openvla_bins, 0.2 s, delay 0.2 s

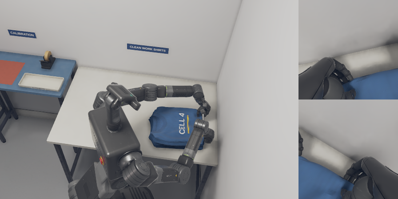R 343 230 1874, -28 37 89, 95 22 21, 20, tips 14 28 124, 21 63 125, 4 63 125, -13 64 122, -27 65 110. L 349 108 1981, -27 76 60, -92 -2 -39, 21, tips 14 -27 124, 21 -63 126, 4 -63 125, -13 -64 121, -27 -66 109. Base. Camera 2444, 4 -65 -76

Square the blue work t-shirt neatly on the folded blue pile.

128 123 123 128 128 128 60 128 128 128 128 128 128 128 128 128 128 129 128 128 129 128 128 123 123 128 128 128 60 128 128 128 128 127 128 128 127 128 128 128 128 128 128 128 128 128 128
